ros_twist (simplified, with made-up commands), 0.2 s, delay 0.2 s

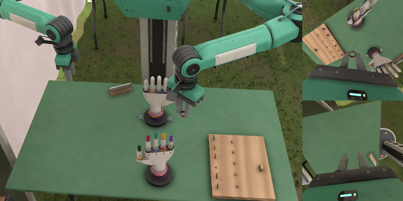R 435 -259 198, -1 1 -100, -100 -8 1, 31. L 589 179 234, 1 1 -100, -54 -84 -1, 22. Base. Camera 1388 207 1094, -69 -12 -71, -16 99 -1

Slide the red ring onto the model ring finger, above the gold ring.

right_twist: {linear: {x: 0.000, y: 0.000, z: 0.000}, angular: {x: 0.00, y: 0.00, z: 0.00}}
right_gripper: {position: 0.031}
left_twist: {linear: {x: -0.188, y: -0.131, z: 0.053}, angular: {x: 0.00, y: 0.01, z: -1.01}}
left_gripper: {position: 0.018}
cmd_vel: {linear: {x: 0.000, y: 0.000}, angular: {z: 0.00}}
